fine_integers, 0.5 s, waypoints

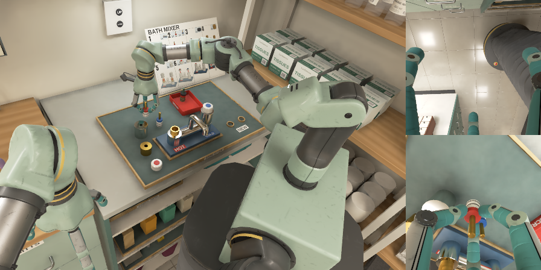R 592 -326 98, 0 0 -100, -39 -92 0, 19, tips 0 -18 146, 14 8 146, -15 9 146. L 379 247 270, 0 0 -100, 0 -100 0, 142, tips 0 82 147, 71 -41 147, -71 -41 147. Base. Camera 115 401 818, 21 -69 -69, -90 -42 14
59184,-32643,9772,30783,-6168,31,1867,0,-1827,14627,1423,842,14606,-1481,877,14641,37939,24748,27038,31411,3,-31,14210,0,8201,14657,7110,-4105,14652,-7109,-4105,14653,0,0,0

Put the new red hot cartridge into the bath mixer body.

44968,-28840,15334,29406,-11105,-11,313,0,269,13427,-967,-585,12906,1036,-749,12834,37882,24739,27059,31412,4,-5,14210,0,8202,14656,7110,-4105,14652,-7109,-4105,14652,-9,-4,0
